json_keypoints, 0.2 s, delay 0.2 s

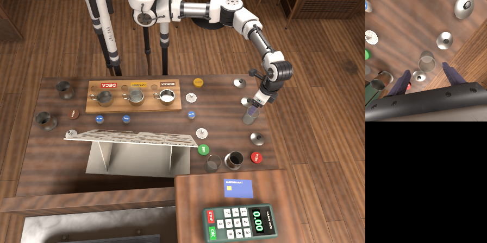R 803 233 136, 0 0 -100, -39 92 0, 80. Base. Camera 1060 -339 973, -36 28 -89, 49 87 7
{"arm": {"points": [802.8, 234.0, 256.3, 822.4, 187.4, 136.6, 783.4, 279.5, 136.1]}, "base": [0.0, 0.0, 0.000]}

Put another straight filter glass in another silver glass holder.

{"arm": {"points": [807.7, 237.3, 246.0, 828.1, 191.3, 126.1, 789.3, 283.5, 125.8]}, "base": [-0.2, 0.0, 0.000]}
